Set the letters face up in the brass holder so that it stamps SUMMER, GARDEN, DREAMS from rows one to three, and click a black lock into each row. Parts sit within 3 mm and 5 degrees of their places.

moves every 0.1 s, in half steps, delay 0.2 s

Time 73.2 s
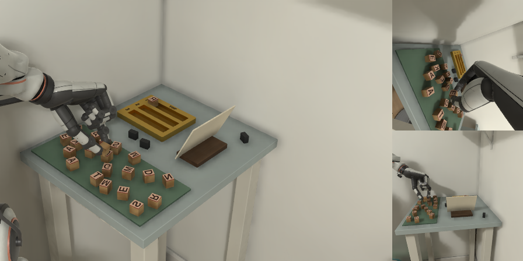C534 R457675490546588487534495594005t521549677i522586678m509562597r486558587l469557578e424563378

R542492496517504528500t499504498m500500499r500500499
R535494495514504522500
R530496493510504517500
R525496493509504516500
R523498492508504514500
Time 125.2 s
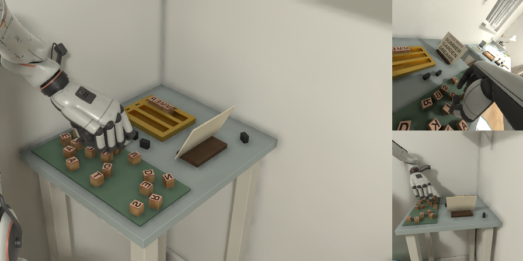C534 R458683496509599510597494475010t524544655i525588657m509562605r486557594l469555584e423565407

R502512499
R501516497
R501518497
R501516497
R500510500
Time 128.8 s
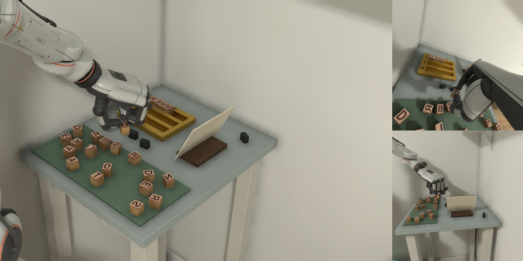C534 R468676510502599511588493547005t524548654i526583657m509564590r485560580l469560572e425563395

R523494527504456498500
R519494522504466498500
R517494519504472498500
R516496515504476500500
R515496513503480501500
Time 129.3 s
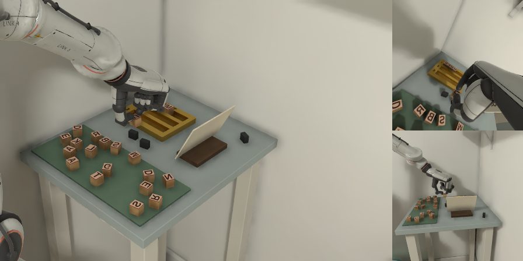C534 R474675518499599511562492578005t524548654i526583657m509564590r485560580l469560572e427563397

R515498513502482499500
R512500512502482499500
R511498510502480499500
R512498512500478500500
R513500514500476500500
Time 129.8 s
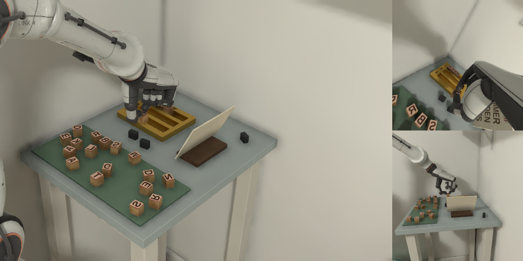C534 R478674522497599512546491588005t524548654i526583657m509564590r485560580l469560572e430564401

R513500518502472499500
R516498521502468499500
R520498524502462499500
R524498529502454499500
R526500534502448499500
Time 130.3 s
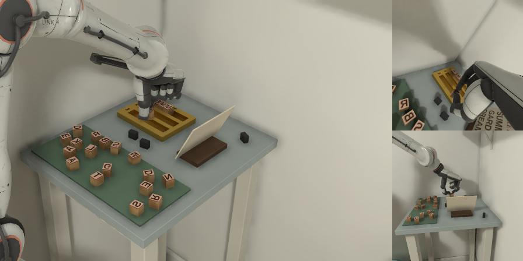C534 R482674527496599510521491597005t524548654i526583657m509564590r485560580l469560572e436566408

R528502538502446499500
R528502538503444501500
R527502536501442502500
R527506536501444502500
R526508534502448499500
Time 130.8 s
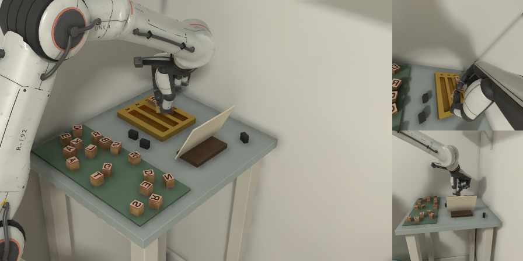C534 R489675537493599508471490595005t524548654i526583657m509564590r485560580l469560572e450575423

R525508531502452499500
R521508528501456502500
R520510526501460502500
R516512521500468500500
R511510515500476500500
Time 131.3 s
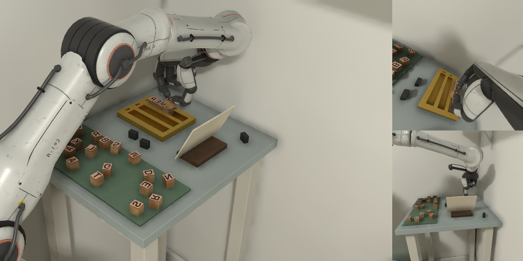C534 R496677546490599505430490571005t524548654i526583657m509564590r485560580l469560572e466595442

R506510508500486500500
R503508503500492500500
R500504500
R500502500t502505498i501495497m500500499r500501499
hold
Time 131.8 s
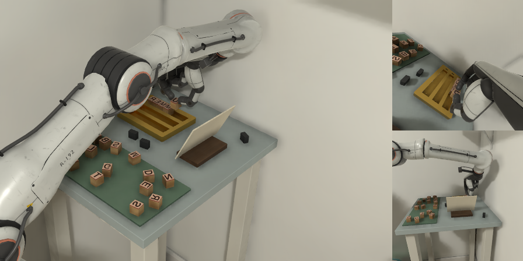C534 R498680550490599504419490558005t524548654i526583657m509564590r485560580l469560572e472612450

hold
hold
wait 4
R497498497
hold
hold
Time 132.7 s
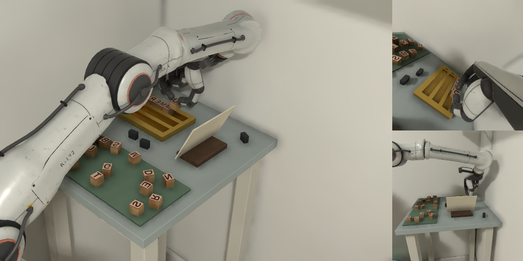C534 R498680550490599504419490558005t525547654i526583657m509564589r486561579l469560572e472613451

hold
R499502498502498504500
R497506497504498505500
R496514495509500500500
R496516495510500493500
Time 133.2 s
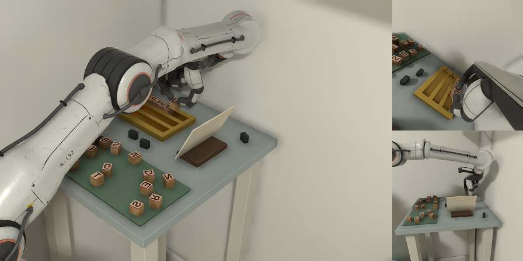C534 R498680550489599504419489558005t525547654i526583657m509564589r486561579l469560572e472613451

R498514495
R498512496
hold
R499502498
R498498496
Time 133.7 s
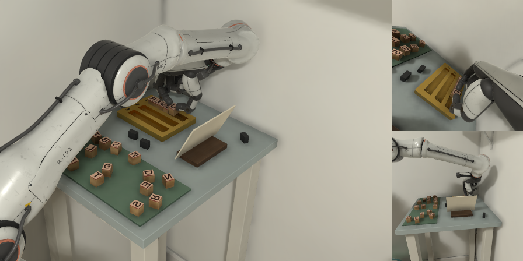C534 R497684550491599509419487557005t525547654i526583657m509564589r486561579l469560572e471608449

R496498495
R496498495
R498498496497500503500
R502498499493500508500
R503502501491500509500
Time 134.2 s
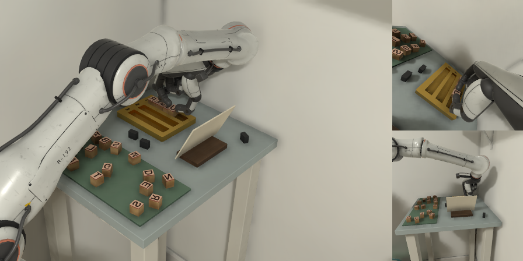C534 R497685549491599509419487557005t526547654i526583657m509564589r486561579l469560572e471608448

R501504502493498508500
R500504500494498505500
R501504502496500502500
R499502503
R498500501504500498500
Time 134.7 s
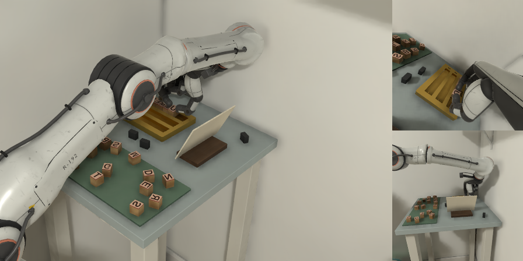C534 R497686549484599502419486557005t526547654i526583657m509564589r486561579l469560572e474618452

R497500499
hold
R497500499502500499500
hold
Rt499505499i500496498
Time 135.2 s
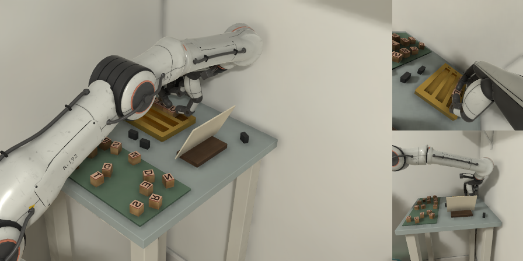C534 R497686550485599503419486557005t526547654i526583657m509564589r486561579l469560572e473617452

hold
hold
Rt500502499i500498499
Rt500500499i501500500
Rt500499500i500501500
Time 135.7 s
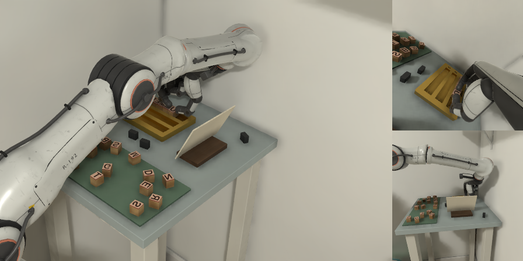C534 R497687550485599504419486557005t525547655i525583657m509564589r486561579l469560572e473616452

Rt500498500i500502500
Ri499503500m500500501r500500501l500500501
Rt499500500i500503500m500499507r500496504l500499502
Ri500502500m500497510r500497509l501497507
Rm500498511r500498507l502495507
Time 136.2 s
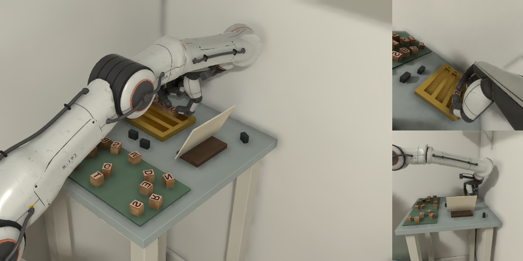C534 R496687550485599504419486557007t525546655i525584657m509564589r486561579l469560572e473616452

Rm499500508l501498507
Rm499501506r500500503
Rr500500503l500501504
Rm500500502r500500503
Rr500500503l501500502
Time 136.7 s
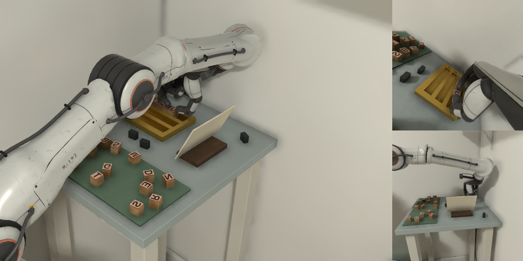C534 R496687550485599504419486557007t524546655i525587657m509562603r486557588l469556581e473617452

R500492500m500500501r500500503l501499501
R499484503
R499472503500502500500
R501460502500504500500
R506454495499514498500t500497500i499503499
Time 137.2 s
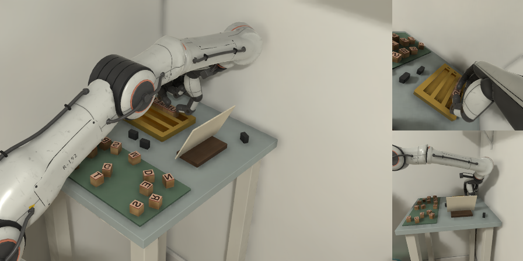C534 R497685551485599504419486557007t524546655i525587657m509562605r486557593l470555584e473617452

R512462483499526498500
R516468473502536499500
R519474465502544499500
R520478462501550497500
R520480462501554497500
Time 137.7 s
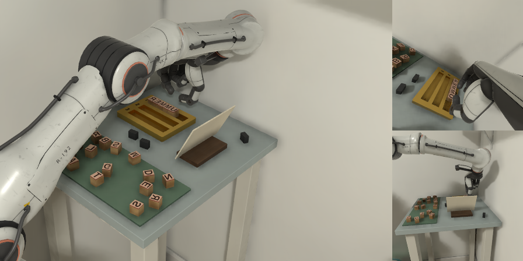C534 R499676548487599506431486571011t524544655i525590656m509562605r486557593l470555584e470603445

R518484461501556497500
R518486461501556497500
R514488463500556496500
R511490466498556496500
R507490466499556498500
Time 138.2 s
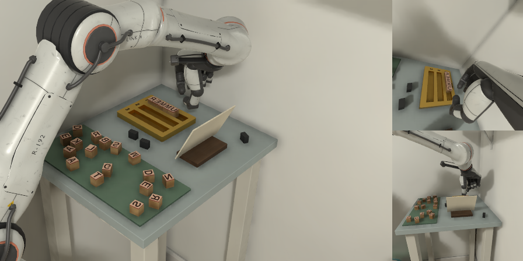C534 R505671539491599512474486596011t524544655i525590656m509562605r486557593l470555584e459581427

R505490467498556496500
R504492470498554496500
R501492478498546496500
R500494480498536496500
R499496483498532496500
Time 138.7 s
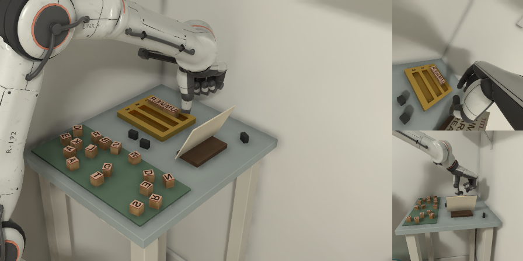C534 R507669530499599514527487596011t524544655i525590656m509562605r486557593l470555584e446570414

R498496486499528498500
R497496488497526499500
R498496490497524499500
R497498488497524499500
R497498488499524498500
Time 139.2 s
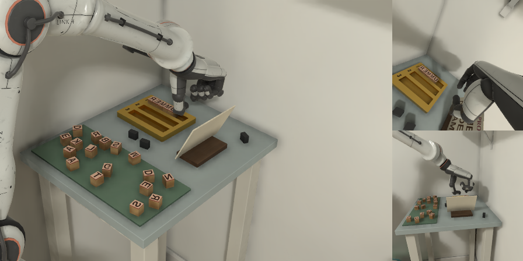C534 R507668526503599513554487583011t524544655i525590656m509562605r486557593l470555584e439567409

R497498488499526498500
R494498487497530499500
R493498484496538500500
R492498482497546499500
R491498480497550499500
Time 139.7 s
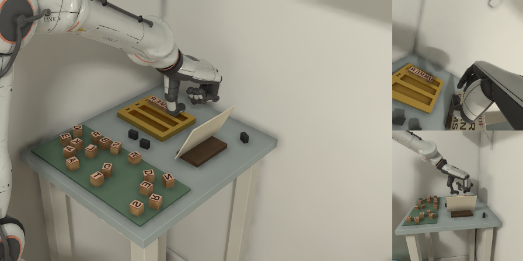C534 R506669523505599512573488567011t524544655i525590656m509562605r486557593l470555584e436566408

R488498479497554499500
R485498481496556500500
R483500481496556500500
R481500482496556500500
R478502481496558500500
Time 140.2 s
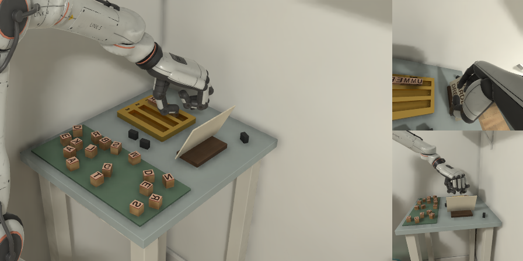C534 R503668517509599508596490526011t524544655i525590656m509562605r486557593l470555584e433567411

R477502482496558502500
R473504484496556502500
R471504485495556502500
R469506485495556504500
R467506486497556503500
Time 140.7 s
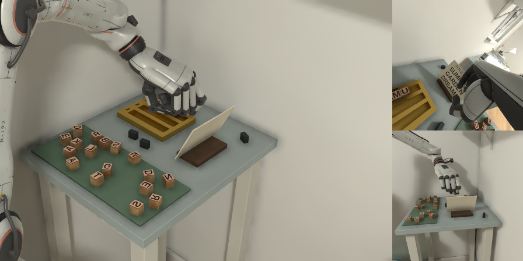C534 R497669512510599502596491473011t524544655i525590656m509562605r486557593l470555584e433571423

R466506487497556503500
R464506488497558503500
R461508487497558503500
R457510488500556504500
R456510489500556504500
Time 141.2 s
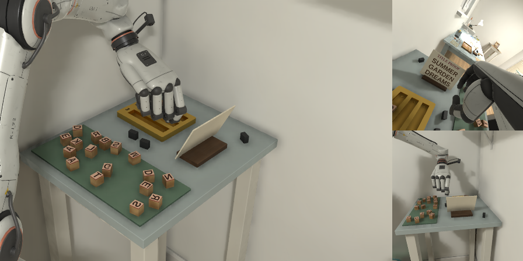C534 R488670509508600496568492428011t524544655i525590656m509562605r486557593l470555584e435579436

R454510490500558504500
R452512491500556504500
R449514490500556504500
R448518491500556504500
R449520494500554504500
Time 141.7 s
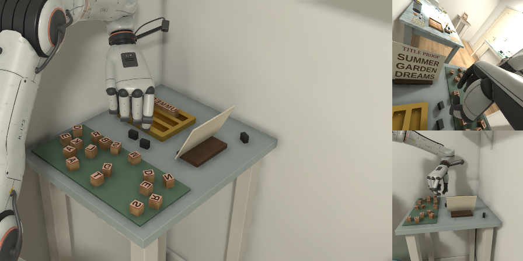C534 R476673506504600494522493403011t524544655i525590656m509562605r486557593l470555584e438586445

R454522495502546504500
R463522495502536504500
R472522497502526505500
R484518498502516505500
R492512497502508504500
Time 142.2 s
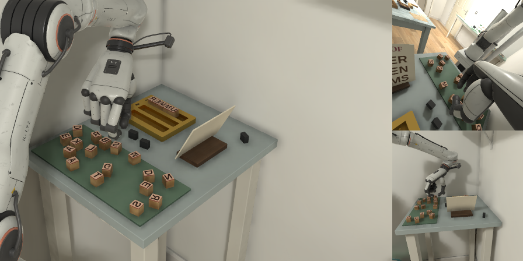C534 R464678505500600493477494403011t524544655i525590656m509562605r486557593l470555584e440589447

R497506497
R499504498
hold
hold
hold
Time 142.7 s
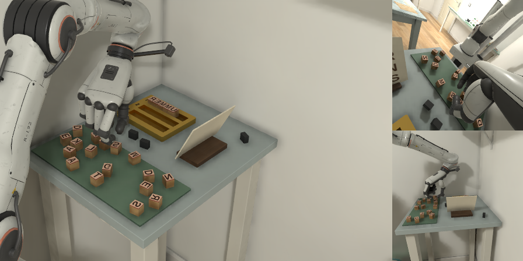C534 R462682505498600494470494405011t524544655i525590656m509562605r486557593l470555584e441589448

hold
R499498498
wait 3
R499502498
R499506498
R499512498
R501516497
R501518497
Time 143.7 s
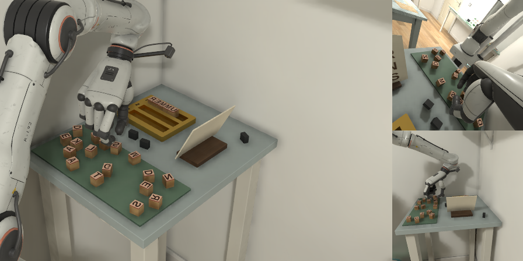C534 R461683505498600494470494405011t524544655i525590656m509562605r486557593l470555584e441589448

R501516497
R499510498
R501506497
hold
hold
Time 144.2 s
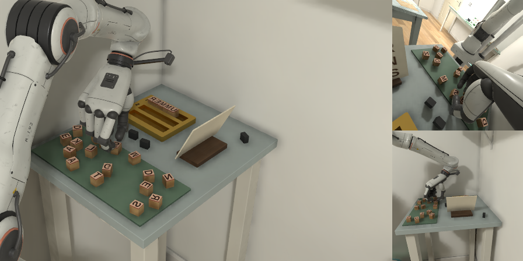C534 R461687505498600494470494405011t524544655i525590656m509562605r486557593l470555584e441591449

hold
Rt500507500i500495500
hold
hold
Rt500498499i500499499
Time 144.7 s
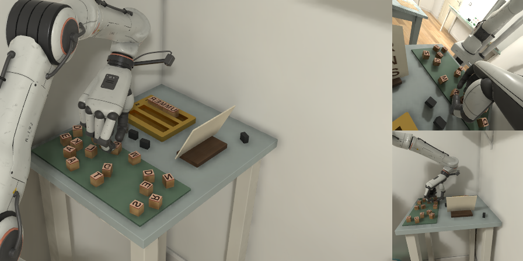C534 R461688505498600495470494405007t524547655i525588657m509562605r486557593l470555584e441591449

Rt500500498i500497498m500500499r500500499l500501499
Rt501502498i501495498m500500495r500500496l501500496
Rt501504499l501501496
Rm500500495r500500496l501501496
Rm500500496r500500496l501501496
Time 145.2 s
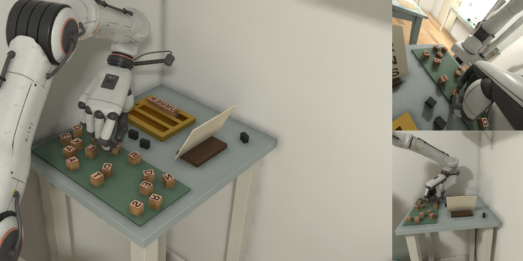C534 R461688505498600495470494405006t525547654i525586656m509562602r486557591l470556582e441591449

Rm500500496r500501496
Rm500500496r500501496l500501497
Rm500500496r500501496l500501497
Rm500500496r500501496l500501497
Rm500500496r499501496l500501497
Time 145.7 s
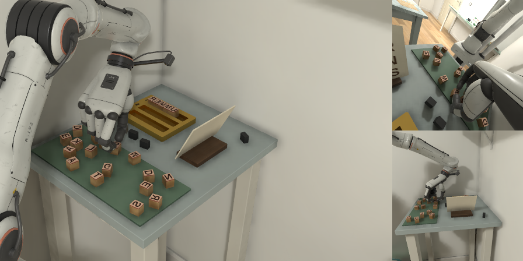C534 R461688505498600495470494405006t525547655i525586657m509562595r486558585l470557577e441591449

R501500497
Rm500502498r499502498l500501498
hold
hold
R501490497
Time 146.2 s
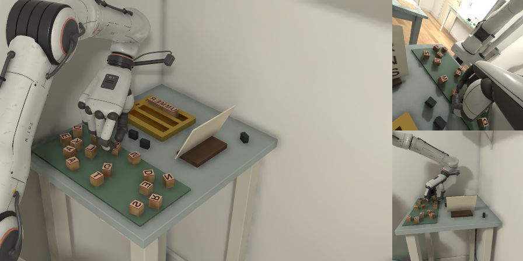C534 R461688505498600495470494405007t525547655i525587657m509563590r486560580l469559573e441591449

R501478497
R501462497
R505452498500498500500
R528448498500484500500
R552454499498470501500
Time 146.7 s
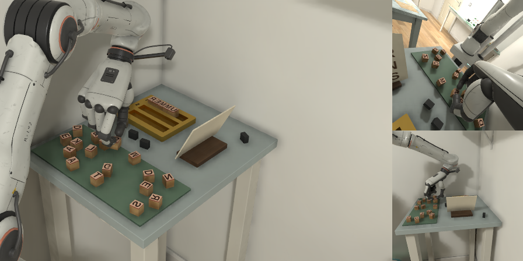C534 R462682505498600495470494405007t525547655i525586657m509564590r485560580l469559572e441589448

R570462499497458499500
R580472501497450499500
R581476505497446497500
R578482507497446497500
R572486509498444496500
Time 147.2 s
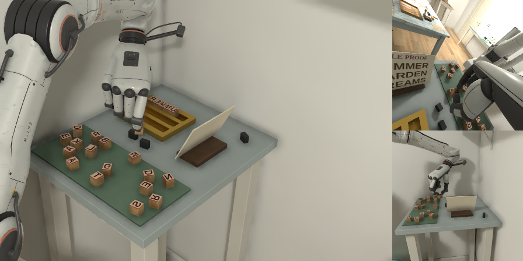C534 R478672506499600493505494400007t525547655i525586657m509564590r485560580l469559572e442588447

R568488509498444496500
R560488512500442496500
R556492517500442496500
R548492520500444496500
R544494520500444496500
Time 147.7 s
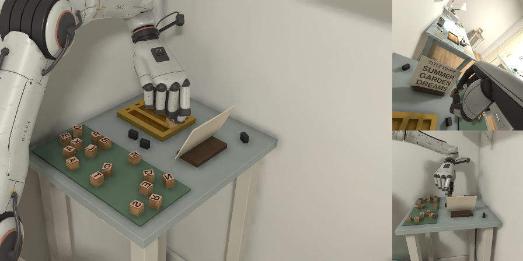C534 R496668509504600493555492417007t525547655i525586657m509564590r485560580l469559572e441585443

R537496523501442497500
R531498525501442497500
R526498528503442497500
R520498530503442497500
R512500532503442497500
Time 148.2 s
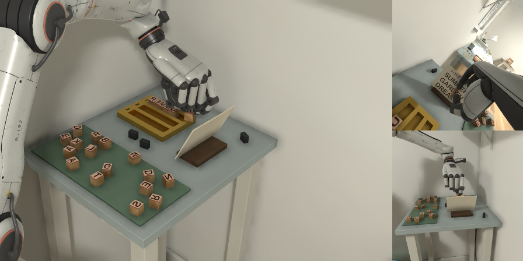C534 R507668516509599495589490456007t525547655i525586657m509564590r485560580l469559572e439579436

R508504533503442497500
R501506537504444498500
R496506539504442498500
R490508542504442498500
R485510544504444498500
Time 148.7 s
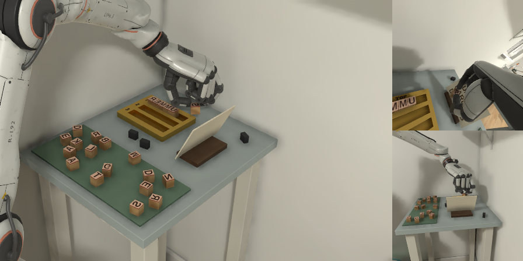C534 R510669526512599501599488508007t525547655i525586657m509564590r485560580l469559572e438574427

R479514547505444498500
R476518548506444499500
R473524543504450500500
R475526537504458500500
R479526527504468500500
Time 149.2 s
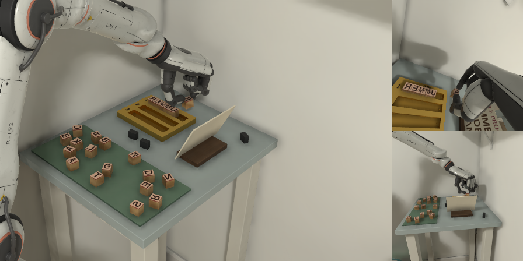C534 R505673539511599508581486556007t525547655i525586657m509564590r485560580l469559572e438572424

R486526517504480500500
R493520508503490503500t500505498i501495498m500500499r500501499
R497512503
R500504500
R499502498
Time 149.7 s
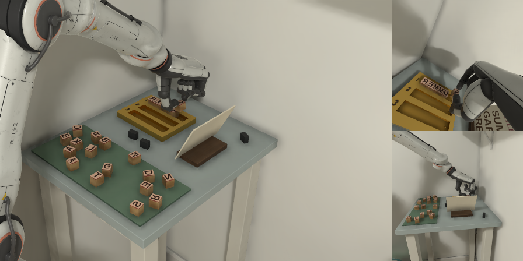C534 R501679545509599511568485572007t525547655i525586657m509564589r486561580l469559572e440574426

hold
hold
R499498498
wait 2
R499502498503500501500
R501506497503500503500
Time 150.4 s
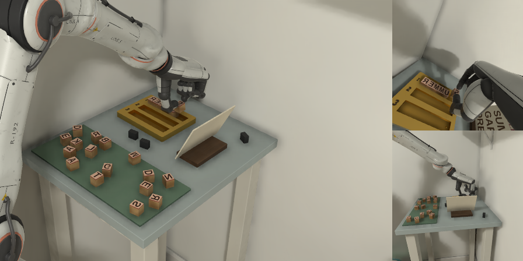C534 R501680545509599512568485572007t525547655i525586657m509564589r486561579l469559572e441574426

R500512496503502503500
R499516498
R499514498
R501510497
R501506497
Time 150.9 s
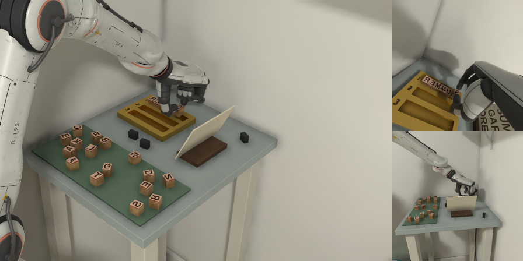C534 R501683545507599514569485571007t525547655i525586657m509564589r486561579l469559572e441574427

R498504496
R498502496
R499502498
R500504500495500504500
R502506504492500506500
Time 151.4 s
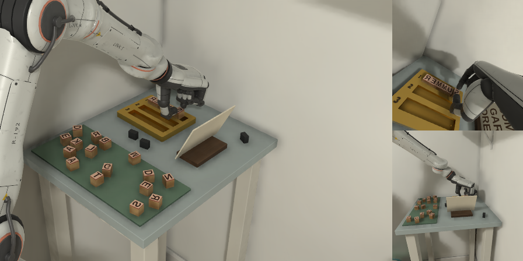C534 R501685545507599514569485571007t525547655i525586657m509564589r486561579l469559572e441575428

R500506504492500506500
R498504501495498504500
R499500498
R499500498501500502500
hold
